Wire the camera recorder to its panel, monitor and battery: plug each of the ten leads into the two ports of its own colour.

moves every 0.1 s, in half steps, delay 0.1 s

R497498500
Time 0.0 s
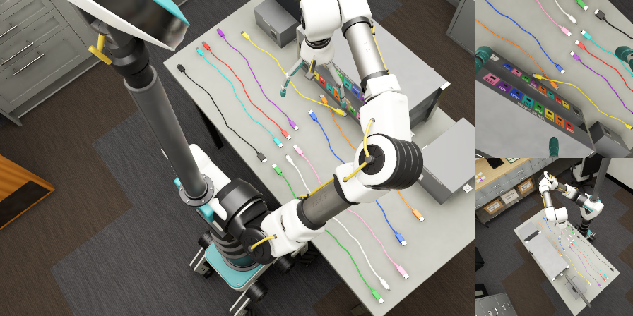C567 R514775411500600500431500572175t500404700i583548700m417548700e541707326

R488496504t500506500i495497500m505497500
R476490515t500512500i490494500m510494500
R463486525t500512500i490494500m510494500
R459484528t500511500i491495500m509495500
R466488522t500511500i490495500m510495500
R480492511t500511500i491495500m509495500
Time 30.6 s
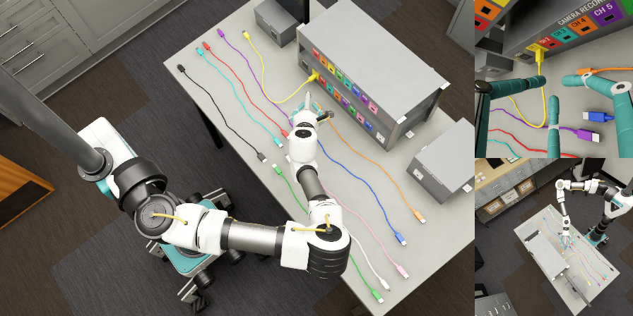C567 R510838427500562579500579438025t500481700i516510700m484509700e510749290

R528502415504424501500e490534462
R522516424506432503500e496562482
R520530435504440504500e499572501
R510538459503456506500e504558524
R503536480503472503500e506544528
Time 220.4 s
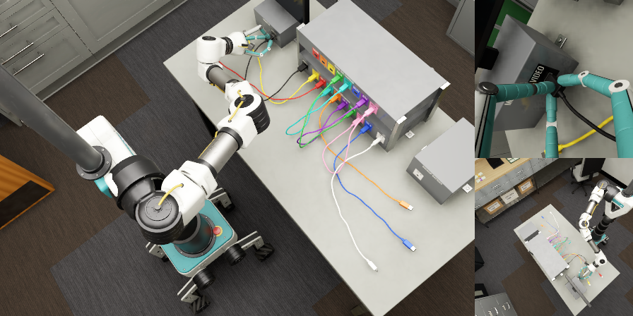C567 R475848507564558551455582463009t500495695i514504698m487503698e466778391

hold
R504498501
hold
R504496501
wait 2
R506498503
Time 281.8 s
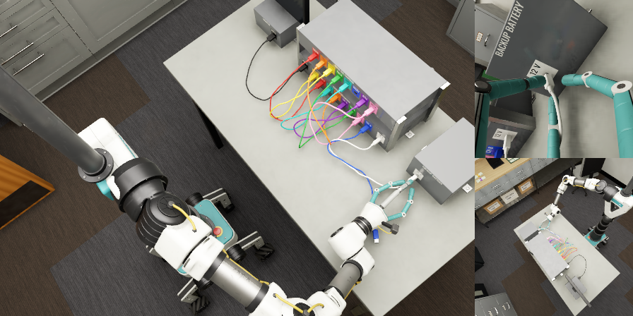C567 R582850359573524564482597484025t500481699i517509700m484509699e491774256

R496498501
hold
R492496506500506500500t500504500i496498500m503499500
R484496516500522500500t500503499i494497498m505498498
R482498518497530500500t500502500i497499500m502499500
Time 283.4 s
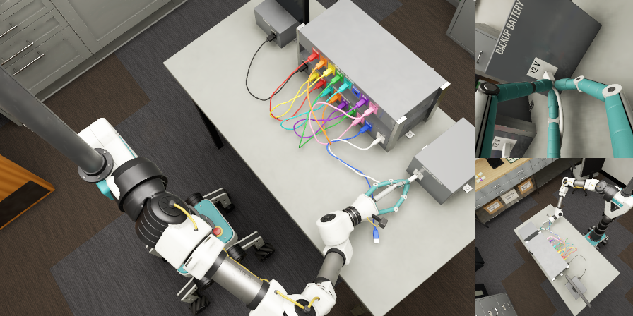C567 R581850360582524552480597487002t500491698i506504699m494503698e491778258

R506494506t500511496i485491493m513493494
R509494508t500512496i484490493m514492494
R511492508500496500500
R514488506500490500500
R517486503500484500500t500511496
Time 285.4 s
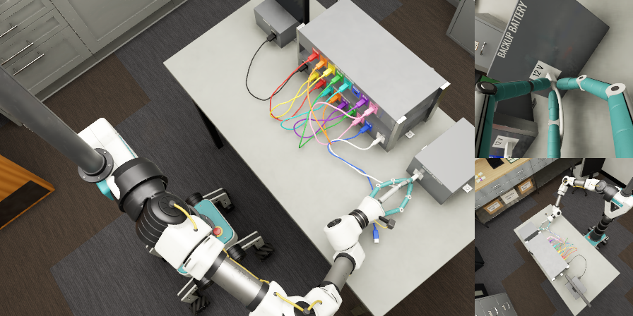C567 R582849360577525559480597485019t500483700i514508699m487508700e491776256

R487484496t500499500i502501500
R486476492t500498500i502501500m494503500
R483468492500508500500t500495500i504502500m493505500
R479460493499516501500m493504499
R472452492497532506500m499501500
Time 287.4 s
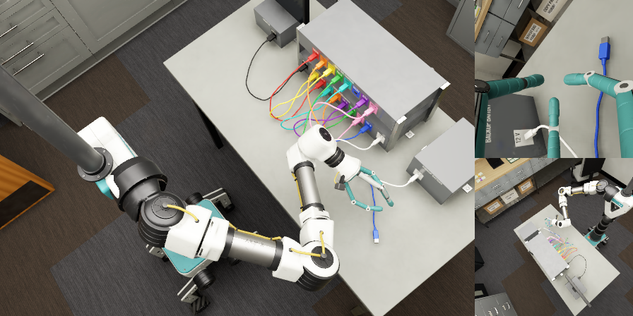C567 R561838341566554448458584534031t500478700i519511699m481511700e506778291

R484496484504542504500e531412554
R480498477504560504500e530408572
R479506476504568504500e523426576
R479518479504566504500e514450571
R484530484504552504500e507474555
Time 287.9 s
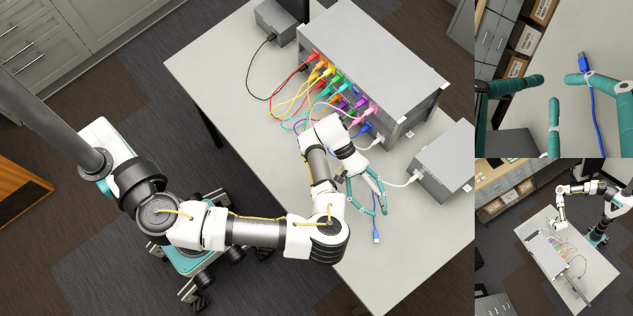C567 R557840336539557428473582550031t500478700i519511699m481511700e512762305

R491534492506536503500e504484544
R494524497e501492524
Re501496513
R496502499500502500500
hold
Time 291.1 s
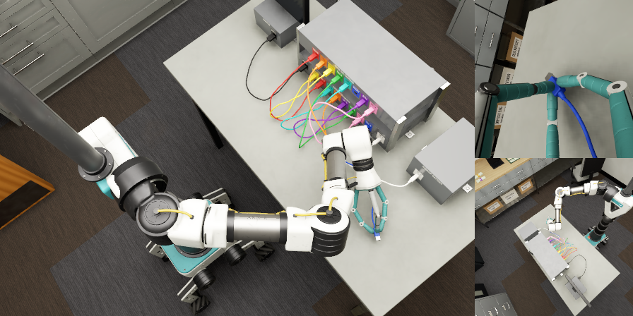C567 R555849326523559422484581557006t500495696i512504698m490503698e512760306

R458438593497434500500e503466508
R454444606497430500500t500511496i472490488m528490487e503470517
R452450610499430499500e501474518
R454452612499428499500e501472521
R455454610499428499500e501472518
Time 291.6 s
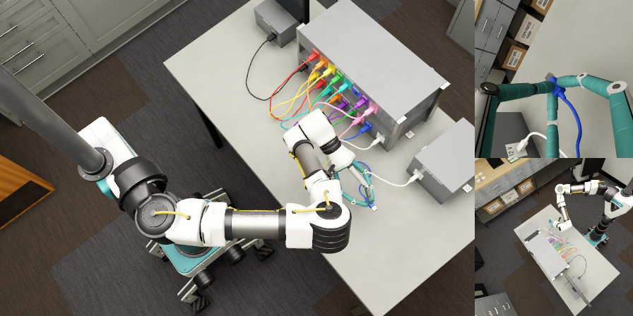C567 R548835351561558446457582539006t500495696i512504698m490503698e513753309

R455454610499428499500e500468517
R456452609499430499500
R456450609500430500500
R458454608500428500500
R462454606501428499500i471491487m529490487
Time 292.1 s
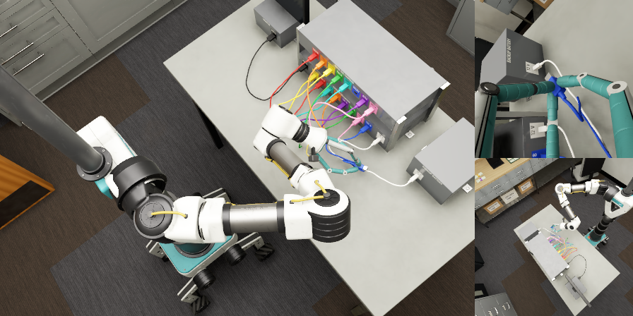C567 R541826375580557480445582514006t500495696i512504698m490504698e513746312

R464454608501428499500e500494469
R465452606501428499500e500516455
R468454606500428497500e498532442
R478456605501428496500e497526443
R489470596503434497500e496514448
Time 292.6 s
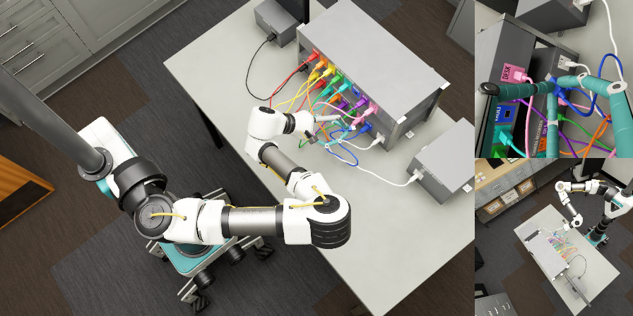C567 R534817402579556524446583483006t500495696i512504698m490504698e513748305

R506482585501444499500t500509497i470491487m530491487e496506456
R516496564501458499500t500513495i474487488m526487488e496504465
R521504544501472499500e497504477
R514506523503484500500i473487488
R506502511
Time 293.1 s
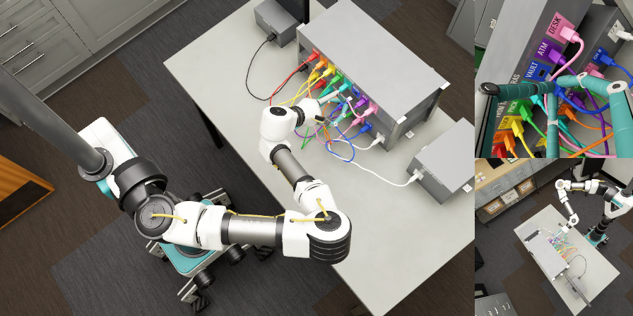C567 R536815418567555549456583467005t500496696i512504698m490504698e512748300

hold
hold
hold
R482500490
R466502477
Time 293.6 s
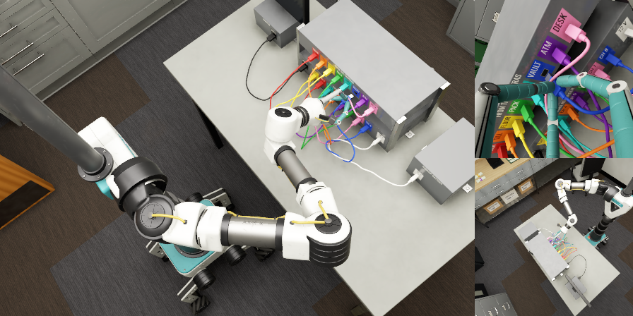C567 R535816418566555551456583467005t500496696i512503698m490504698e512749299

R452502466
R445502462
R448502462e494518469
R452502466e494526469
R467498479e494528475
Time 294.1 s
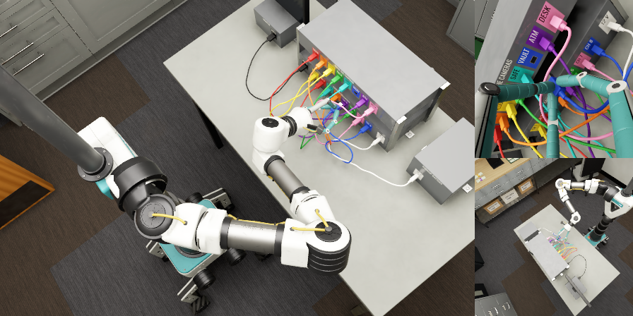C567 R525816411566555551456583467005t500496696i512503698m490504698e511752294

Re496520484
hold
hold
R497498500
R497494500
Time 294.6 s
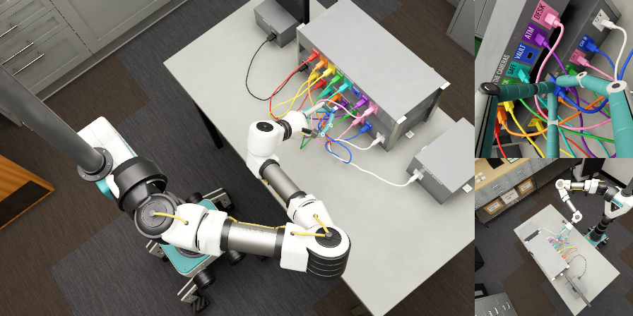C567 R524816410566555551456583467005t500496696i512503698m490504698e511754293

R497482500
R499464504499500499500
R504452507
R510450513
R523460520
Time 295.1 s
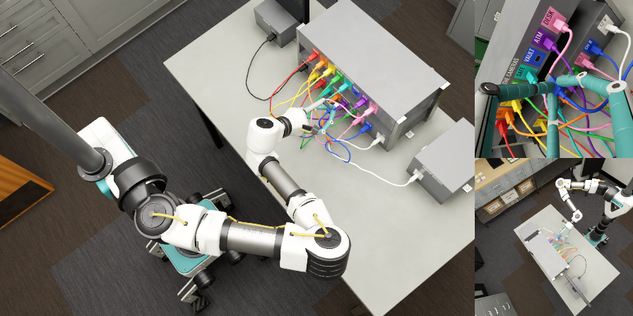C567 R525810411566555551457583466005t500496696i512503698m490504698e511751292

R534474528500502500500
R540488534
R541502535e503490517
R537518531e503504514
R528530525e503512514
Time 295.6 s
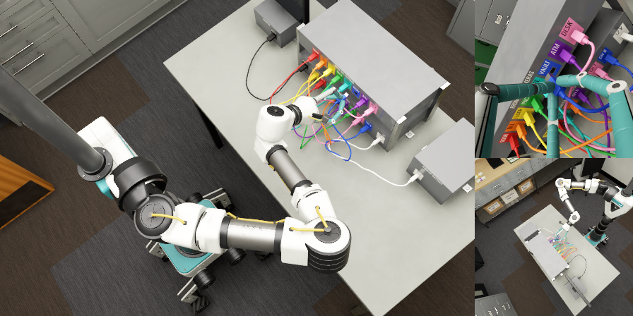C567 R534808417567555550456583467005t500496696i512503698m491504698e511748297

R516542516e501524510
R509540508e501518504
R500528503e500518500
Re500508494
hold
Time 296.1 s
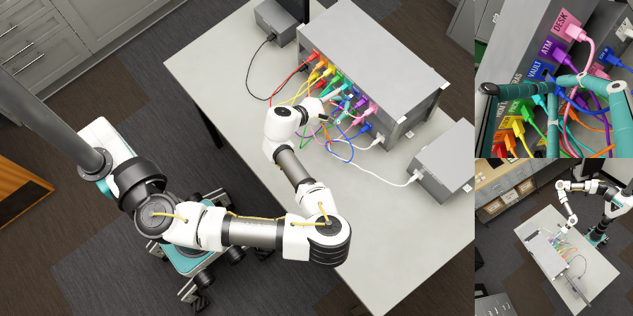C567 R536816419567555550456583466005t500496696i512503698m490504698e512752299

hold
hold
R504498501506496506500
R510498504513492510500
R513498504
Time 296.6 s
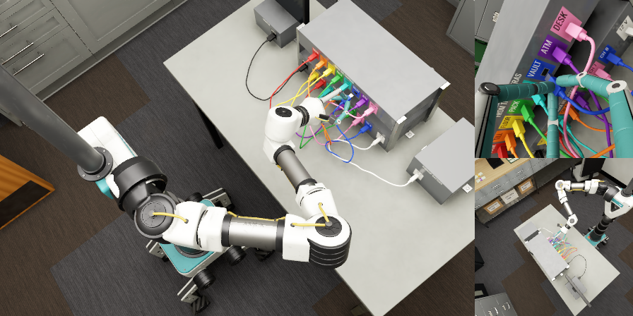C567 R537816420564555553455583468005t500496696i512503698m490504698e511752296

R511498506
R509500508
R507500510
R506498508
R506498508
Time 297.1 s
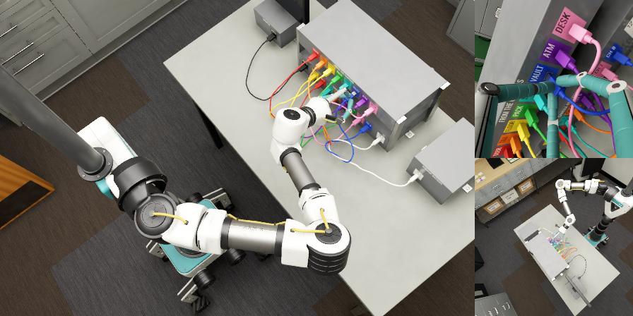C567 R540816421562555556453583470005t500496696i512503698m490504698e511753295

R507498507
R509498508
R511496508
R513496510
R514496511
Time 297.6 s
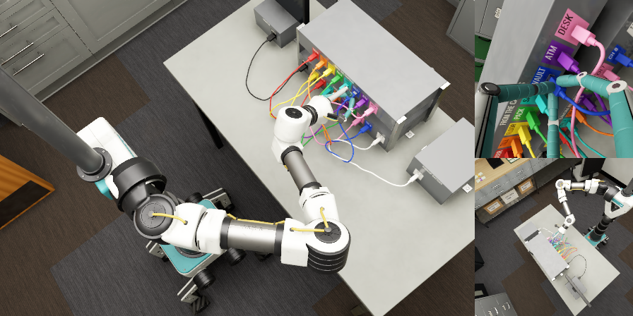C567 R541816422562555555453583469005t500497695i513503698m491505698e511753296

R513496510
hold
R510498510
hold
hold
hold
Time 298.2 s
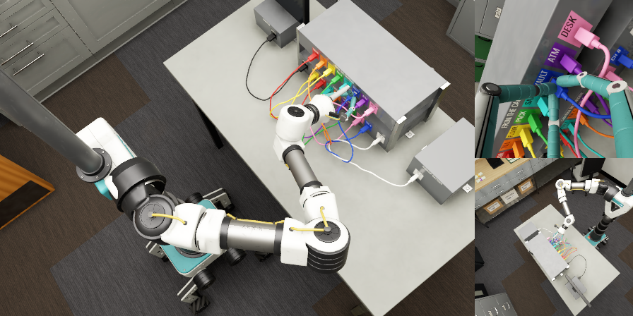C567 R542815423562555556453583469004t500499694i512503698m491505698e511752297

R501500504t500507497i475490490m523487489
R499500501t500497501i487496495m511493495
R494502500t500486504i499504500m498501500
R492502497t500483505i504507502m493505502
R489500497t500486504i505508502m493506502
R486500494t500494501i505508502m494505501
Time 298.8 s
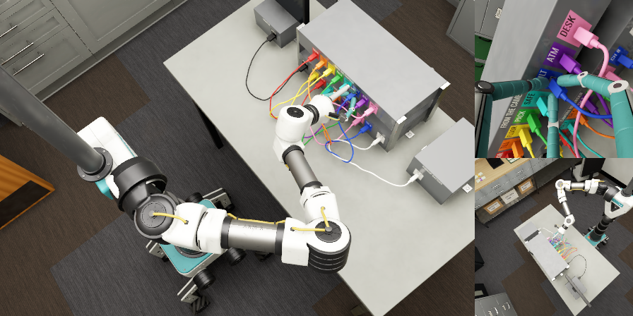C567 R541816423562555556454583469024t500480700i515505699m484510700e511753296

R482504490506502489500t500499500i504508501m498501500
R476510485508504477500t500504500i498503501m504497500
R472518480513504467500t500505500i496501500
R470520482514504466500t500501500i498502500m502499500
R476514487511502475500t500506498i493498498m507496497
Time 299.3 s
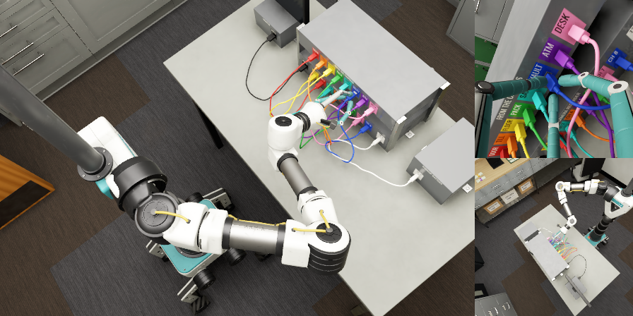C567 R538817420571542557467591475018t500484700i513505699m486508700e511760296

Rt500502500i499502501m501499500
hold
Rt500500501i499502501m500500501
Rm501500500
Rt500505499i493497498m507496498
Rt500508497i490496496m509495496
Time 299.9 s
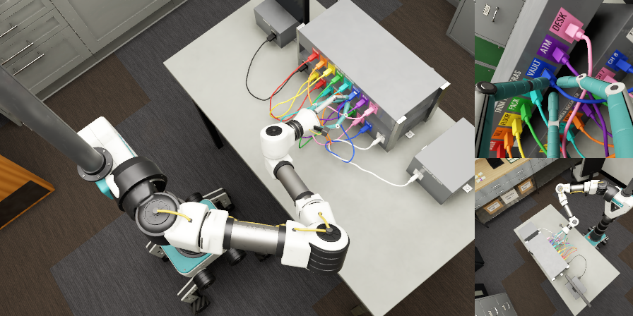C567 R536818419573536558472593478012t500487700i510505699m489506699e511763296

R497498500t500508497i489495496m510494496
Rt500508497i490495496m508496497
Rt500509497i489494495m509495497
R500498503t500510497i487493495m510494496
R503496506
R507492510500502500500t500508498i488494496m508495497
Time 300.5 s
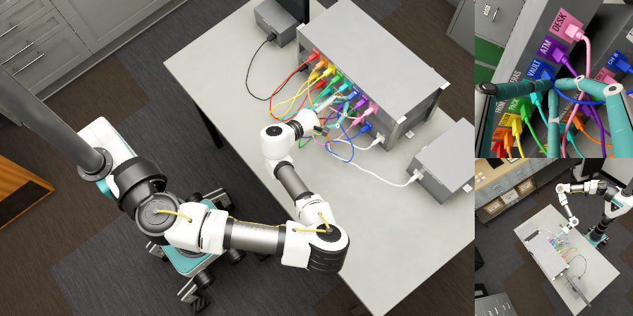C567 R536818419573536558472593478003t500490698i507504699m495503697e511763296

R513490513500504500500t500510497i487492495m510494496
R518488516t500511497i485491494m512492495
R524486518t500511496i484490493m513491494e503486506
R531488520
R533488521
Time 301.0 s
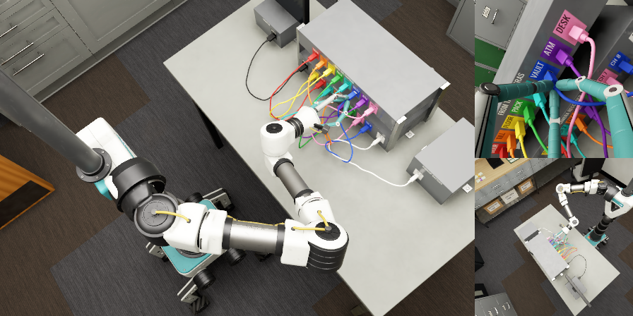C567 R538816420574536557471593478003t500494697i507507699m495506697e511762298

R528488517
hold
hold
hold
R510494507t500504499i486486494m512488495
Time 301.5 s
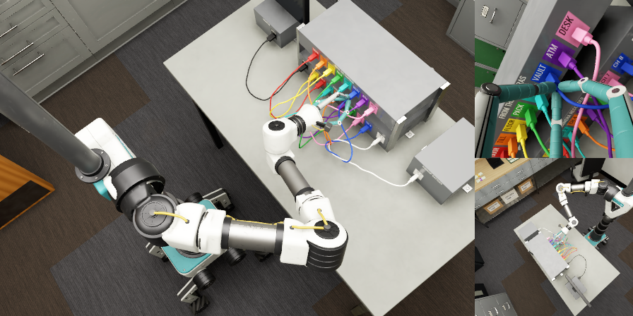C567 R538816421574537557471593477004t500497696i507510698m494508697e511761299

R496496499t500497501i495491498m504493499
R492498497t500490503i504497500m495498501
R490494496t500488503i507500501m492501502
R490492496t500489503i508501501m491503502
R490490496t500496501i507502501m495502501
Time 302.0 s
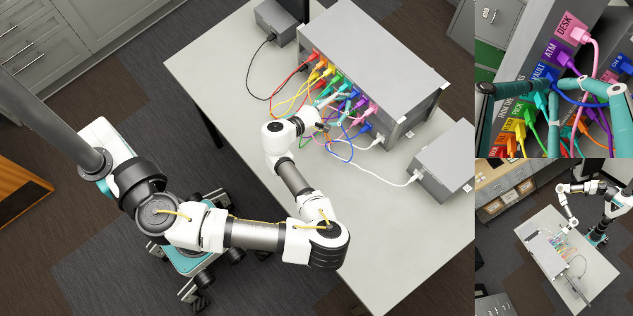C567 R537816420574536557471593478019t500483700i513507699m486508700e511762298

R489486494i505502501
R487476493t500498500i506503501m498501500
R483464489499500501500t500492500i510506501m493504500
R482452487494500506500t500489500i509506500m490506500
R476438485486500517500e499444479
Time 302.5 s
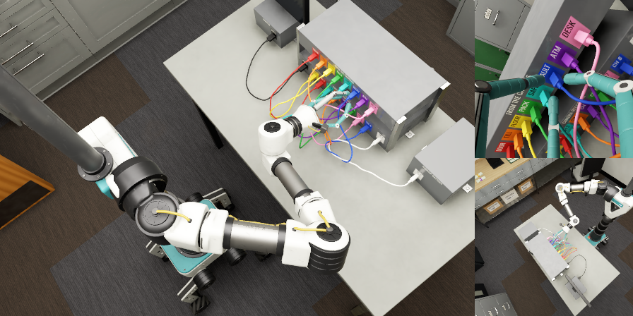C567 R535810417573538556470592477041t500473700i525514700m477513700e511760296

R472428483477500528500i501501500e499418482
R470430482468500541500
R470438482461500551500
R467440482461500551500
R462438479465500547500
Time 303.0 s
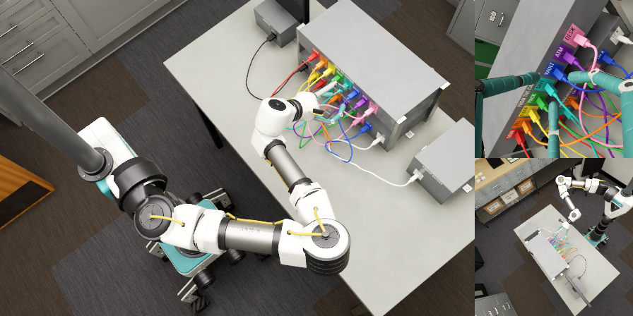C567 R529799413559568545446574459044t500472700i525514700m475514700e510740294

R463442477475500534500
R467450479485500521500
R477468486
R487484493
hold
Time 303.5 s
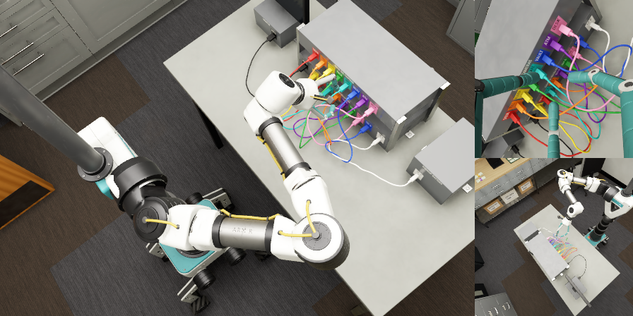C567 R523791409547581536436559451044t500472700i525514700m475514700e508730294

hold
hold
hold
hold
R497500500
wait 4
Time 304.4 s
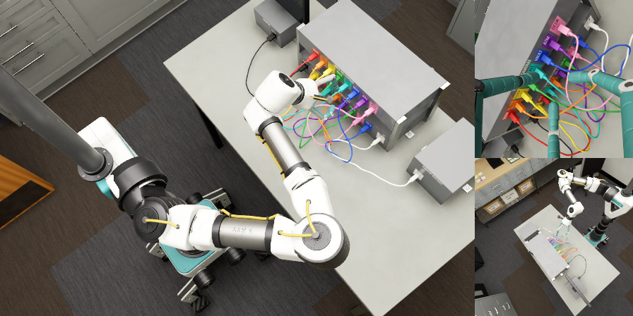C567 R523791409547581536436559451044t500472700i525514700m475514700e508730294

hold
hold
hold
hold
hold
